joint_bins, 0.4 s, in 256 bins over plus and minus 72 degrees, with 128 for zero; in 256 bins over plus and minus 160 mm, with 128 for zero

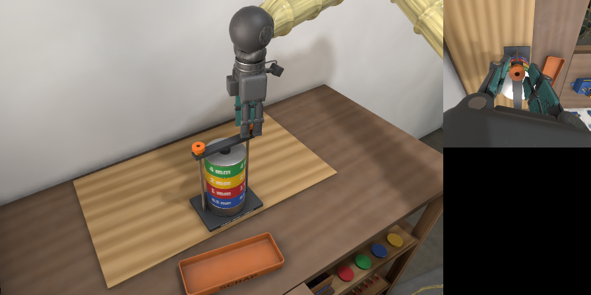R joints 134 59 56 119 111 84 -151, 619 -292 266, 0 0 -100, -39 92 0, 38. Torso joints 596. Base. Camera 552 348 748, 16 -74 -65, -98 -18 -3

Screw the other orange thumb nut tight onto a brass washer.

128 128 128 128 128 128 127 31 128 128 128 128
